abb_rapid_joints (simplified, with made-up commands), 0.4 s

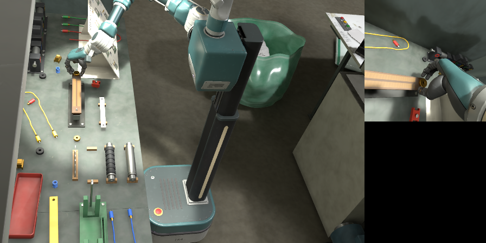R joints 95 52 -121 112 -138 67 -78, 544 -217 97, 0 -1 -100, 91 -41 0, 28, tips 16 24 125, 24 67 125, 6 67 125, -10 42 57, -22 41 52. Torso joints 743. Base. Camera 574 1259 1389, -25 -65 -72, -97 18 18
MoveAbsJ [95.4,52.3,-120.6,112.0,-138.1,67.2,-78.0], v10, fine, tool0;
g_MoveTo 27.8;
Set_thumb [16.0,24.1,124.7];
Set_index [23.6,66.9,125.4];
Set_middle [5.7,66.8,125.2];
Set_ring [-9.8,42.4,56.8];
Set_little [-21.8,41.3,51.5];
Set_torso [743.3];
Set_base [0.0,0.0,0.0];

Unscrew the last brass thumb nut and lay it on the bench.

MoveAbsJ [88.8,39.1,-111.0,98.2,-119.8,96.6,-41.7], v150, fine, tool0;
g_MoveTo 33.7;
Set_thumb [14.8,22.3,124.7];
Set_index [23.4,70.7,125.4];
Set_middle [5.7,71.0,125.8];
Set_ring [-9.8,39.3,63.4];
Set_little [-20.8,39.3,56.5];
Set_base [0.0,-0.1,0.0];
